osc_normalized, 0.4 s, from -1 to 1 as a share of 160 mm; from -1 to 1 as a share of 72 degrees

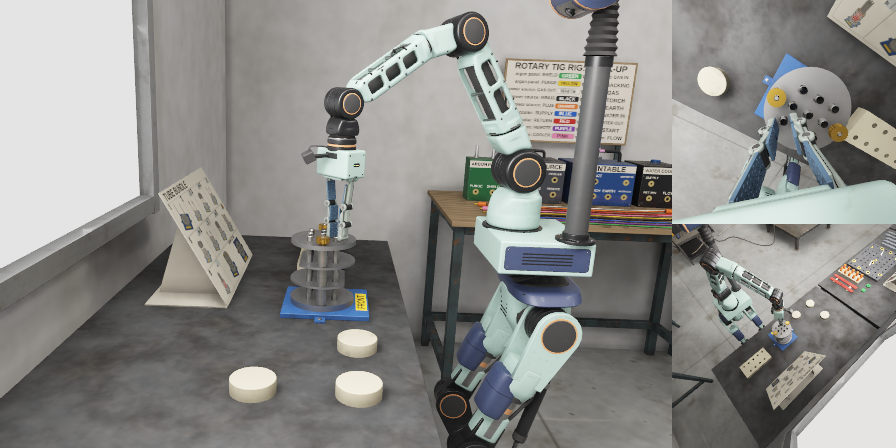R 479 190 1044, 1 0 -100, 71 -70 1, 22. Base. Camera 476 1469 1360, 1 -97 -23, -100 -1 4

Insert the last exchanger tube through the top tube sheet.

[0.069, 0.073, 0.365, 0.000, 0.000, 0.000, 0.68, 0.000, 0.000, 0.000]
